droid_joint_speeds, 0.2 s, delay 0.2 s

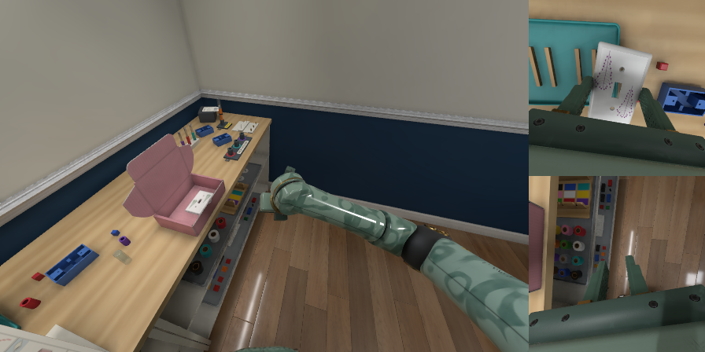R joints 55 22 -66 109 67 -111 108, 489 -46 120, 46 11 -88, 0 -99 -12, 26. L joints 71 105 -96 89 109 -63 61, 250 680 100, 6 11 -99, 86 -51 0, 69. Torso joints 351. Base. Head -2 43. Camera 144 -2 592, 73 -3 -68, -3 -100 0

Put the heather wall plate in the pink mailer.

[0.00, 0.00, 0.00, 0.00, 0.00, 0.00, 0.00, 0.76, -0.01, -0.28, 0.29, 0.38, -0.23, -0.39, 0.58, 0.44, 0.000, 0.000, 0.000, 0.00, 0.00, 0.00]
